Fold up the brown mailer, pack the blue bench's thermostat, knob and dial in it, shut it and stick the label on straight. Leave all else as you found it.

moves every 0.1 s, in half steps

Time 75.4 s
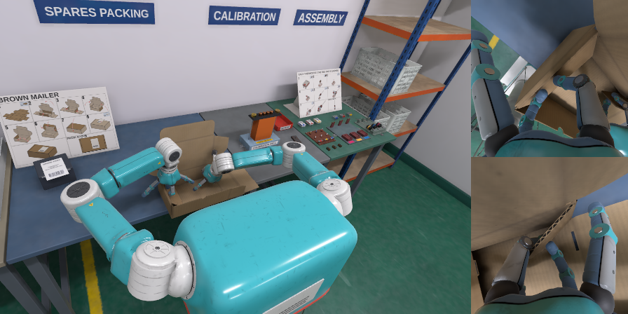C538 R495711473470585544574549455000t500490624i576500622m500501620r424500622e580659467 L460696434498600507453493588016t500516621i596500609m500487618r405500609e414650376

Lt500489495m500511496r505500504
Lt500491496i495500504m500509497r505500504
L491516491495500502500t500506503i504500497m500490506r496500497
Lt500509504m500486507r495500496
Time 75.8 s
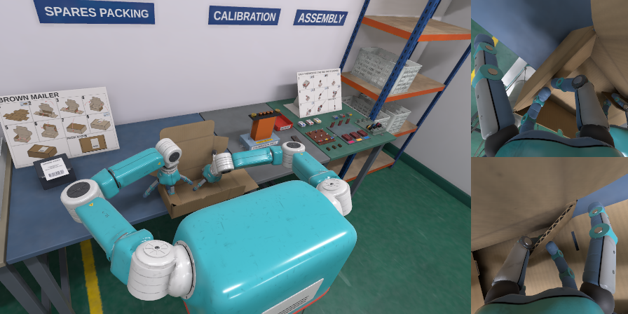C538 R495711473470585543574549455000t500490624i576500622m500501620r424500622e580659467 L460696434498600507453493588007t500513620i593500611m500492618r407500611e414650376

L491514491t500511505
Lt500511505m500486506
Lm500484507
L490514492494500499500t500514505m500479507
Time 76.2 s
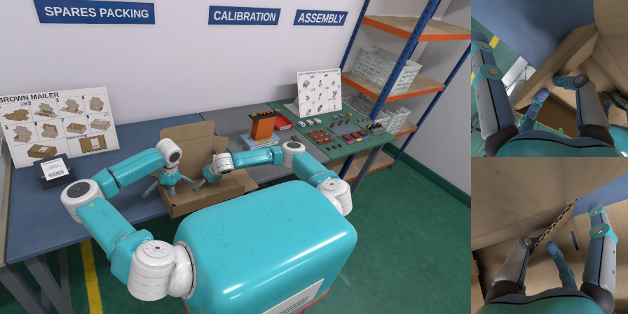C538 R495711473470585544574549455000t500490624i576500622m500501620r424500622e580659467 L460696434498600507453493588013t500516621i596500609m500490619r404500608e414650376

L501504485481502492500t500524504m500468506
L512492477466506484500t500518504m500473507
L508490477465524481500t500522501m500467503e512492516
L499494481474542481500t500519498m500473499e502480505
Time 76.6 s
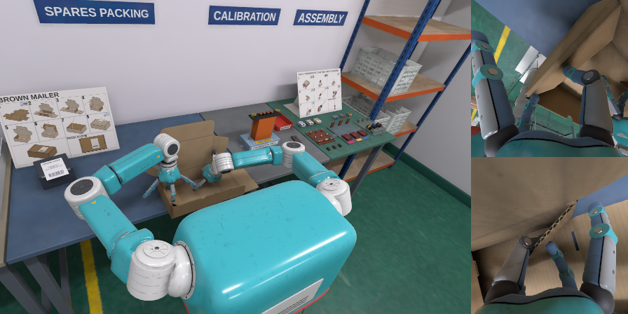C538 R495711473470585543574549455000t500490624i576500622m500501620r424500622e580659467 L462694430509599486465516592063t500539625i596500609m500463624r404500608e416649379

L493500483492558486500t500515497m500489498
L488508484508568493500m500498499
L489512487521574500500t500502499m500510500
L493514492528574506500t500497500m500510500
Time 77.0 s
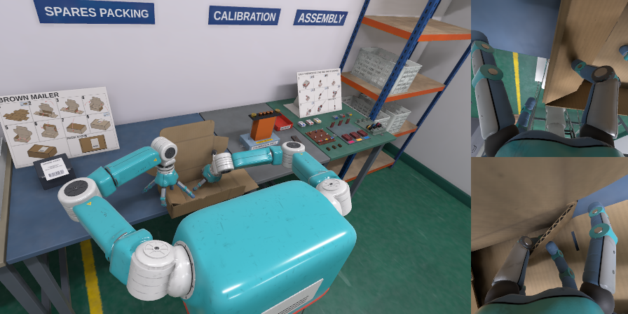C538 R495711473470585543574549455000t500490624i576500622m500501620r424500622e580659467 L460696426505599491515508598079t500550622i596500609m500457623r404500608e413648376

L499520497531570515500t500489501m500508500
L504526502532564520500t500497501m500502500
L512530511531552522500t500490501m500504500
L516532516529536523500t500497500m500505499
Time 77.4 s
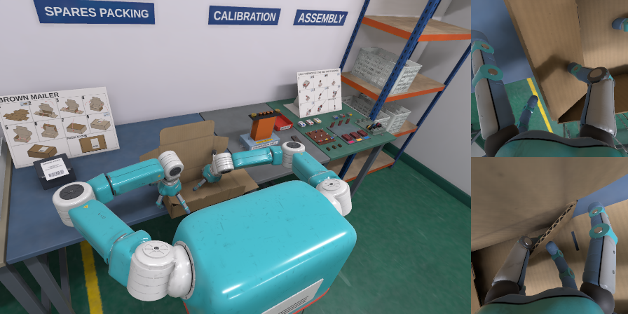C538 R495711473470585544574549455000t500490624i576500622m500501620r424500622e580659467 L461702428491598516556492582066t500542623i596500609m500463623r404500608e411649373

L513528518526520514500t500494499i499500501m500510498r503500502
L506520515521506503500t500494499i498500502m500511498r504500503
L500518504507494488500i497500502m500509498r504500504
L498520495492490477500t500495500m500507499r502500502
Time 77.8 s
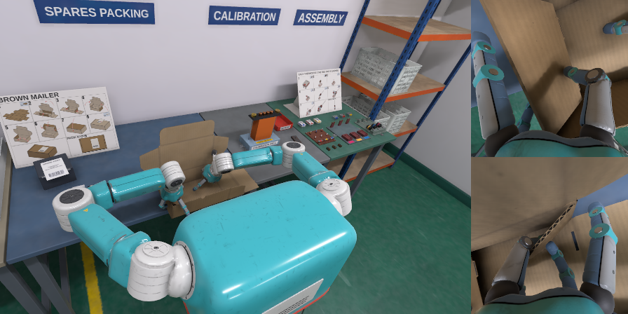C538 R495711473470585544574549455000t500490624i576500622m500501620r424500622e580659467 L463706430494596527558482579051t500537622i594500611m500472621r406500610e410652371

L500524487481490476500t500495499m500507499r503500502
L504526484477492480500t500493499i497500502m500507499r503500502
L509526484477496488500t500492499m500508499r504500503
L509524487479498493500t500492499m500508498
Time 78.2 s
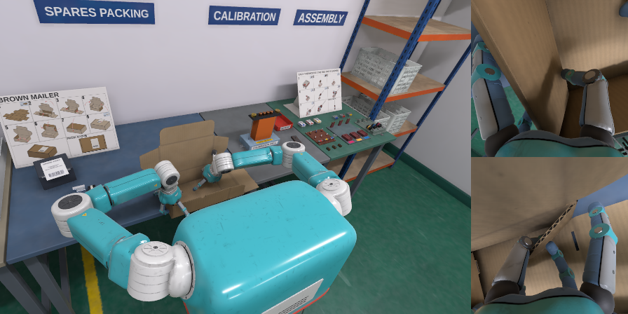C538 R495711473470585544574549455000t500490624i576500622m500501620r424500622e580659467 L464712426505599512553488584040t500531622i591500612m500478621r409500612e410656369

L506516489t500492498i498500502m500510497
L501508494t500492498i498500502m500512496r503500502
L502506496498500499500t500492498i497500502m500513496r503500502
Lt500492498i496500503m500512496r503500502
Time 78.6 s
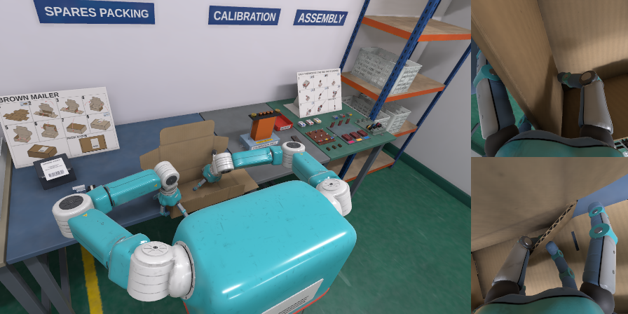C538 R495711473470585544574549454000t500490624i576500622m500501620r424500622e580659467 L464713424505600508553490584028t500524621i589500615m500483620r412500615e410657369

Lt500493498m500513495
Lt500493498i498500502m500515494r503500502
L504500502t500493497i498500501m500516493
Lt500493497m500517492r503500502
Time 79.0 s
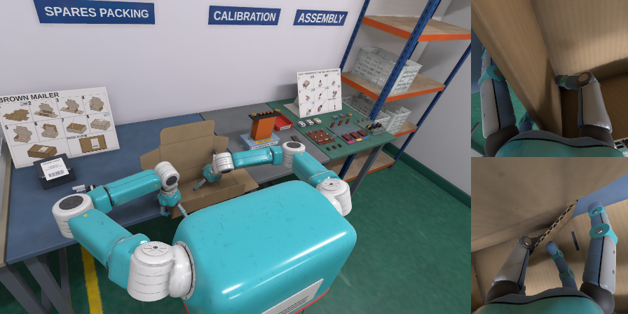C538 R495711473470585544574549454000t500490624i576500622m500501620r424500622e581659467 L464713424505600508553491584019t500519619i586500617m500486619r414500616e410657369

L504496505t500493497i499500500m500518491
L504490505t500493498i498500501m500518491r502500502
L498490504t500493498m500519490r502500501
L493492501t500493498i497500502m500521488r503500501
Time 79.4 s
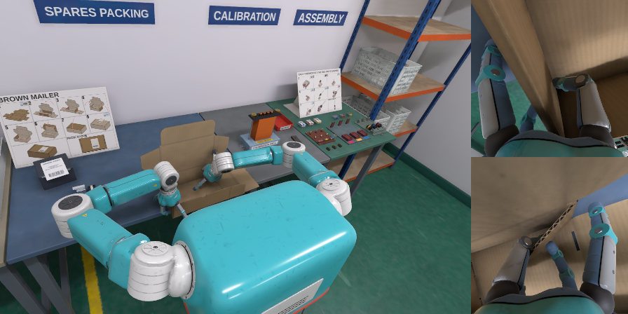C538 R495711474471585544574549454000t500490624i576500622m500501620r424500622e581659467 L463713424505600508553491584009t500514618i584500617m500491619r416500618e410657369

L488494498t500492497m500521486r502500501
L487494495t500491496i498500501m500520487r502500501
L487494495t500487493i498500501
L488496493t500483490i498500501r502500501
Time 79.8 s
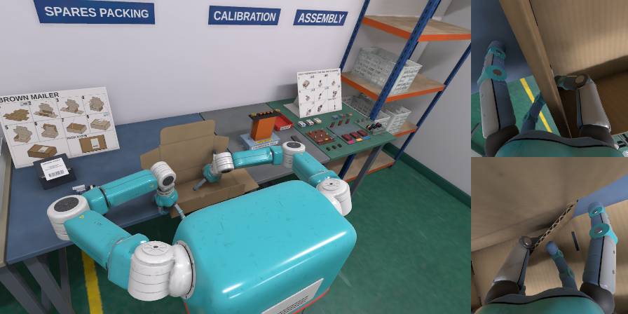C538 R495711474470585544574549454000t500490624i576500622m500501620r424500622e581659467 L461712423506599508554490584006t500517621i581500619m500497617r418500619e408656367

Lt500480488i498500501m500517487r502500501
L493496496t500479487i498500501m500518487r502500501
Lt500478486i498500501m500518486r502500501
Lt500477485i498500501m500519484r503500501
L495498497497498501500t500476484i498500501m500520483r503500501
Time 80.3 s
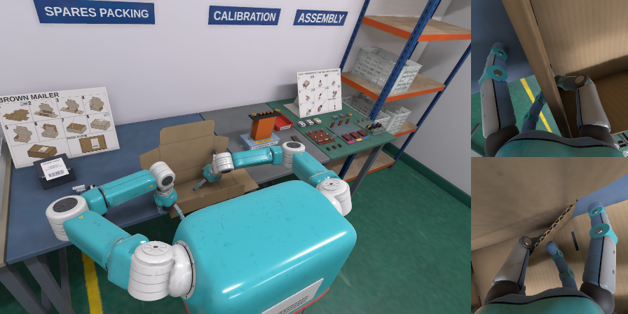C538 R495711473470585544574549454000t500490624i576500622m500501620r424500622e580659467 L461712423506599508554490584006t500517621i579500620m500498618r422500620e408656366

R507524504 L500504500490498501500i497500501m500521482r502500501
R507526504 L505512503485500503500t500475483i497500501r502500501
L506522501482500504500
L508530498481500501500t500477484i499500501m500523480
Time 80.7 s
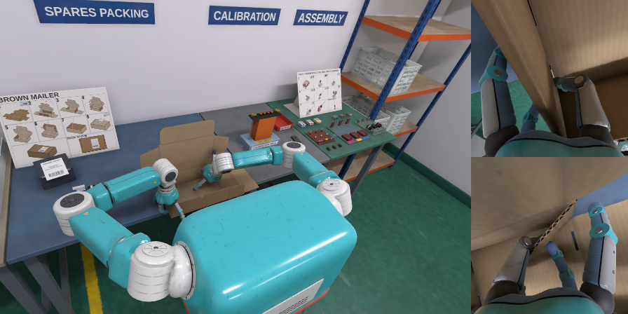C538 R495711473470585544574550454000t500490624i576500622m500501620r424500622e581659467 L461713423503600499555499584005t500514620i576500621m500496618r423500621e410656370

L507534495486498501500t500479486m500526476
Rt500531476m500470471 L506538494491498500500
L504538493
hold
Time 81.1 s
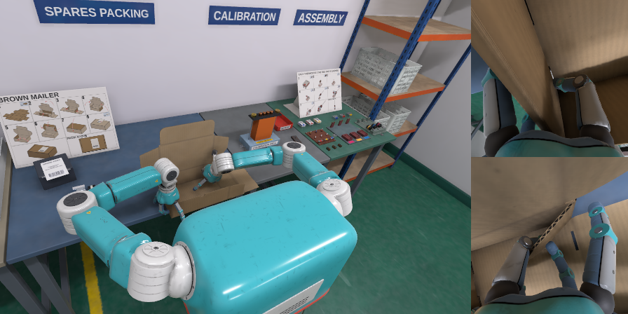C538 R495711473470585544574550454000t500489624i576500622m500501620r424500622e581659467 L462714423503600497555501583005t500513619i576500622m500494618r423500621e411656372

L504536493
hold
L504534493t500483490i499500500m500525480r501500501
L507522492493496505500t500486493m500522485
L510512490492496511500t500488494m500519488
L511514488492498510500t500490495m500517489
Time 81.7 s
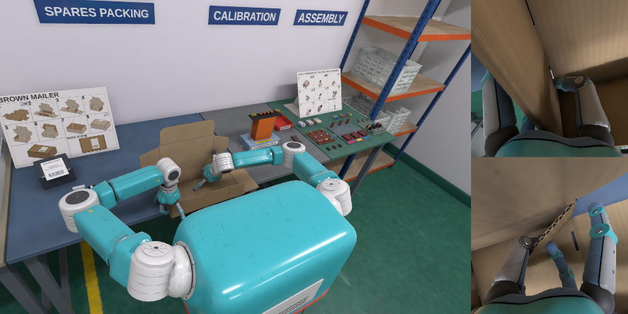C538 R495711473470585544574550454000t500489624i576500622m500501620r424500622e581659467 L462713423499600495555504584005t500513619i575500622m500495619r424500621e413655373

R507526504 L509522487t500491496m500515490
L506530489m500514491
L505536491t500492497m500513493
L503534495m500512494
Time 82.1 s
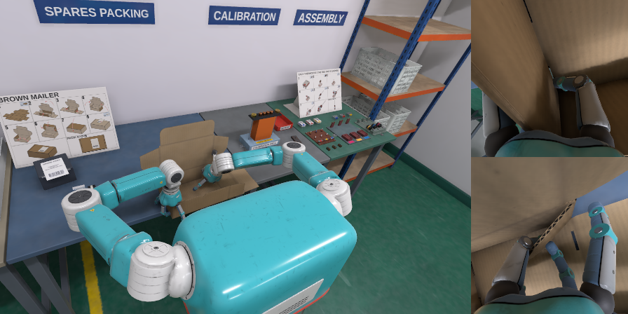C538 R495711473470585544574550455000t500489624i576500622m500501620r424500622e581659467 L463715422498600495555506583006t500514620i575500622m500495618r424500622e413656374

L502536496t500493497m500512494
Lm500512493
L501536494
hold
Lm500512493
Lt500496499m500510495
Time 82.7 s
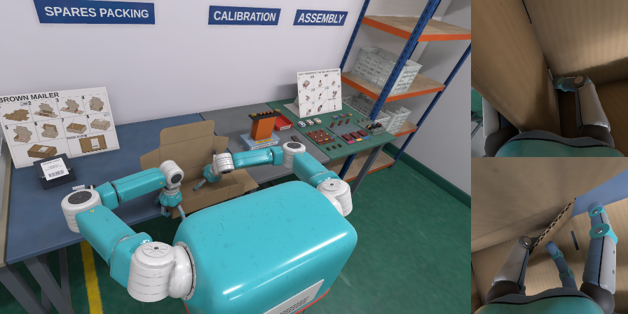C538 R495711473470585544574550454000t500489624i576500622m500501620r424500622e581660467 L463715422498600496555504584006t500513619i575500622m500494619r424500622e413656374

L501536494488498500500t500497500m500508497
L501536494483498502500t500499501m500506498
Lt500500501m500505498
Lm500504498
